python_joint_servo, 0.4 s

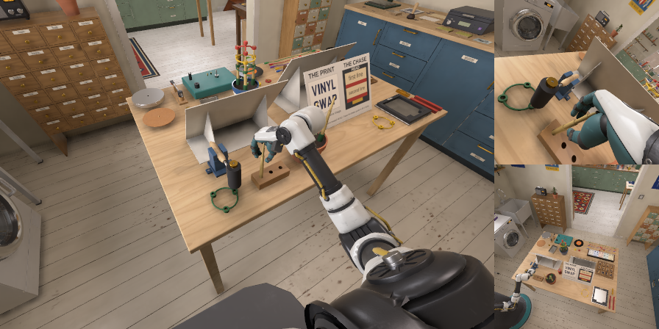R joints 16 33 110 45 -82 -9, 504 -325 143, 5 2 -100, 92 39 5, 23, tips 15 28 124, 24 66 125, 6 66 125, -10 40 66, -21 39 60. Torso joints 371. Base. Head -27 47. Camera 74 -41 671, 59 -31 -74, -45 -89 1
arm.servo_j([0.288, 0.579, 1.918, 0.786, -1.427, -0.161])
arm.gripper.move(0.023)
arm.move_thumb(0.015, 0.028, 0.124)
arm.move_index(0.024, 0.066, 0.125)
arm.move_middle(0.006, 0.066, 0.125)
arm.move_ring(-0.010, 0.040, 0.066)
arm.move_little(-0.021, 0.039, 0.060)
torso.move(0.371)
base.move(0.000, 0.000, 0.000)
head.move(-0.472, 0.815)

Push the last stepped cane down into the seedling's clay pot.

arm.gripper.move(0.010)
arm.move_thumb(0.015, 0.036, 0.125)
arm.move_index(0.024, 0.060, 0.125)
arm.move_middle(0.006, 0.059, 0.125)
